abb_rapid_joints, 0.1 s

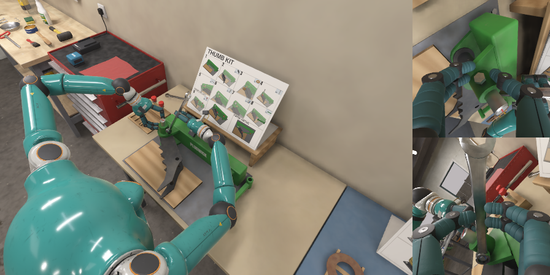R joints 71 16 -43 66 130 -40 64, 541 207 182, 3 100 1, 65 -1 -76, 11, tips 0 -16 130, 12 12 132, -12 12 132. L joints 83 96 -74 116 -71 48 6, 473 273 128, 34 -43 -84, 79 -36 50, 25, tips 0 22 146, 12 -17 146, -12 -25 147. Torso joints 473. Base. Camera 60 -404 900, 48 44 -75, 68 -73 0
T_ROB_R: MoveAbsJ [70.6,15.8,-43.2,65.5,129.8,-39.5,64.0], vmax, fine, tool0;
T_ROB_R: g_MoveTo 11.2;
T_ROB_R: Set_thumb [0.0,-16.0,130.2];
T_ROB_R: Set_index [11.5,12.4,132.1];
T_ROB_R: Set_middle [-11.5,12.2,131.6];
T_ROB_L: MoveAbsJ [83.3,95.7,-74.1,115.8,-71.4,47.7,6.5], vmax, fine, tool0;
T_ROB_L: g_MoveTo 25.4;
T_ROB_L: Set_thumb [0.0,21.6,145.7];
T_ROB_L: Set_index [11.5,-16.8,145.7];
T_ROB_L: Set_middle [-11.5,-25.0,146.9];
Set_torso [472.6];
Set_base [0.0,0.0,0.0];

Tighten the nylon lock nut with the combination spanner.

T_ROB_R: MoveAbsJ [70.6,15.8,-43.2,65.6,129.8,-39.5,63.9], vmax, fine, tool0;
T_ROB_R: g_MoveTo 0.0;
T_ROB_R: Set_thumb [0.0,-2.2,121.3];
T_ROB_R: Set_index [11.5,2.1,126.4];
T_ROB_R: Set_middle [-11.5,1.9,126.3];
T_ROB_L: MoveAbsJ [83.5,95.2,-74.1,115.4,-71.1,48.5,6.7], vmax, fine, tool0;
T_ROB_L: g_MoveTo 26.6;
T_ROB_L: Set_thumb [0.0,22.3,145.7];
T_ROB_L: Set_index [11.5,-20.4,146.7];
T_ROB_L: Set_middle [-11.5,-21.7,146.9];
Set_base [0.0,0.1,0.0];
